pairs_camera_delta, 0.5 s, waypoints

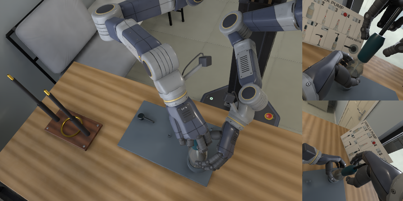R 121 96 654, 19 53 83, 43 71 -55, 44, tips 15 18 124, 23 76 125, 7 76 125, -10 41 66, -21 40 59. L 146 164 754, -75 41 52, -7 -83 55, 52, tips 15 -12 124, 21 -78 125, 4 -79 125, -13 -77 121, -28 -76 109. Base. Camera 842, -19 -53 -83

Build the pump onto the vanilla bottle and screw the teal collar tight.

R: position x=-1 y=+2 z=+0 rotation rx=-10.2 ry=-28.7 rz=-45.2 grip=+1 thumb thumb_x=+1 thumb_y=+0 thumb_z=+0 index index_x=+0 index_y=+0 index_z=+0 middle middle_x=+0 middle_y=+0 middle_z=+0 ring ring_x=+0 ring_y=+0 ring_z=+0 little little_x=+0 little_y=-1 little_z=+1 | L: position x=+0 y=+0 z=+0 rotation rx=+0.1 ry=+0.0 rz=+0.0 grip=-15 thumb thumb_x=+1 thumb_y=-16 thumb_z=-2 index index_x=+0 index_y=+8 index_z=-1 middle middle_x=+0 middle_y=+5 middle_z=-1 ring ring_x=+0 ring_y=+2 ring_z=+0 little little_x=+0 little_y=+0 little_z=+0 | base forward=+0 left=+0 turn_left=+0.0
